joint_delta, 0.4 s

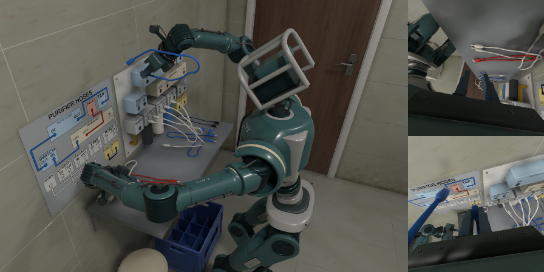R joints 146 -11 -101 53 104 -88 64, 489 96 1353, 72 -5 -70, -5 -100 2, 13. L joints 100 55 -111 74 147 -85 80, 475 256 984, -26 -69 -67, 93 -36 0, 28. Torso joints 375. Base. Camera -62 955 1763, 30 -78 -56, -93 -37 1

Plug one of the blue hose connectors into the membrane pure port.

R504492509466494495470487 L499500500500500501499500
